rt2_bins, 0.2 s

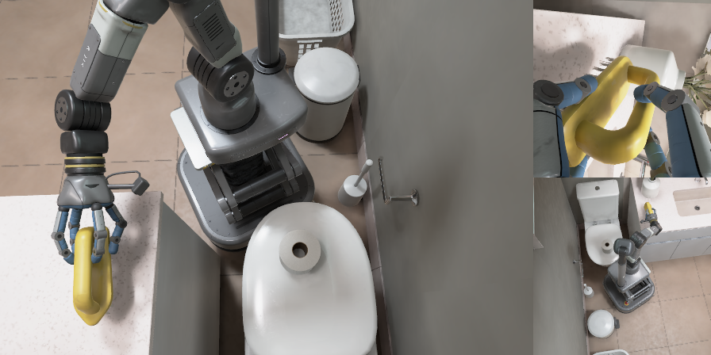R 272 -345 492, 83 -40 -38, -3 -71 70, 51, tips 0 -39 123, 24 0 125, 0 25 125, -47 0 124. Camera 494 -111 1096, -32 13 -94, 45 89 -3

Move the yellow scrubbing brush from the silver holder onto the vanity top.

0 112 105 116 132 118 117 183 128 128 128 128 128 128 128 128 128 128 128 128
